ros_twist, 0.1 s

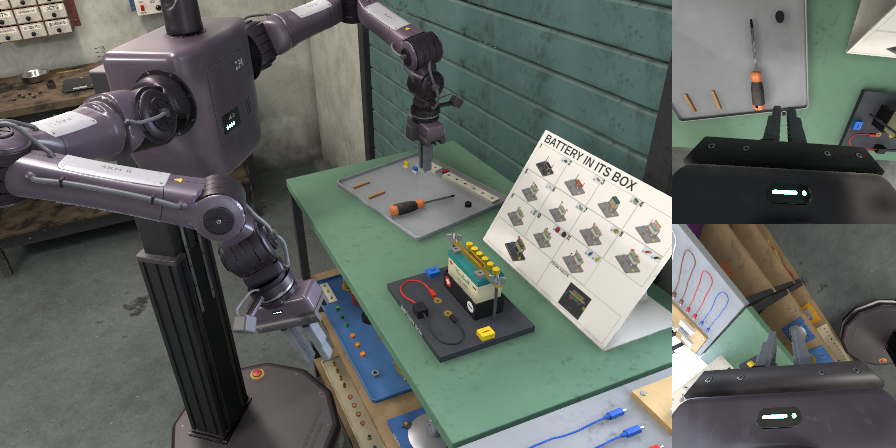R 429 -399 181, 37 5 -93, -93 -4 -38, 21. L 471 286 173, 0 0 -100, 60 -80 -1, 9. Base. Camera 710 -993 814, -31 79 -52, 95 31 -8

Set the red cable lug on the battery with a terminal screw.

right_twist: {linear: {x: 0.106, y: 0.171, z: -0.109}, angular: {x: -0.33, y: -0.53, z: 0.70}}
right_gripper: {position: 0.021}
left_twist: {linear: {x: 0.000, y: 0.000, z: 0.000}, angular: {x: 0.00, y: 0.00, z: 0.00}}
left_gripper: {position: 0.000}
cmd_vel: {linear: {x: 0.000, y: 0.000}, angular: {z: 0.00}}
